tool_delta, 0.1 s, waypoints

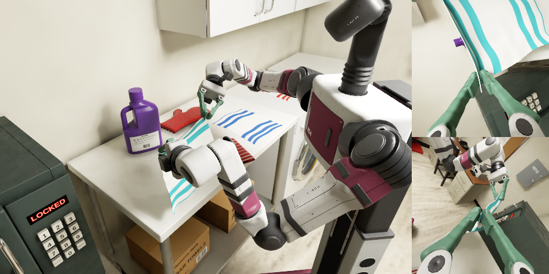R -6 407 777, -17 32 -93, -89 -45 0, 1. L -119 432 605, -46 39 80, 20 92 -34, 2. Camera 727, -1 54 84, 100 2 0

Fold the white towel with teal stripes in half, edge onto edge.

R500500499500500500499 L501500501500500500498
